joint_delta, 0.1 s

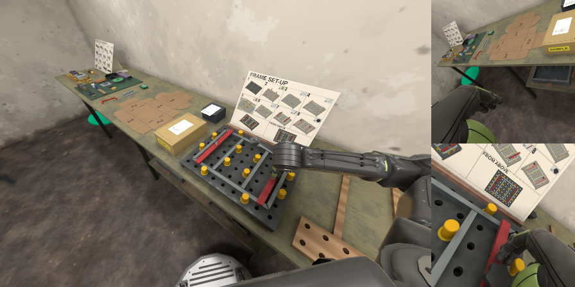R joints 67 65 -80 135 43 -108 119, 375 -308 915, 0 0 -100, 59 -81 0, 45, tips 13 16 124, 26 75 125, 7 78 125, -10 42 57, -22 42 51. L joints 74 108 -35 121 104 -86 20, 302 431 1179, 0 0 -100, -100 0 0, 96, tips 15 12 123, 21 -106 124, 4 -106 125, -13 -107 122, -28 -104 102. Torso joints 420. Base. Head -10 45. Camera 101 -13 1392, 70 -12 -71, -18 -98 0

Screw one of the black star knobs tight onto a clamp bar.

R499500500500501500500508t502497500i499507500m499502500r500499505l501498503 E500500
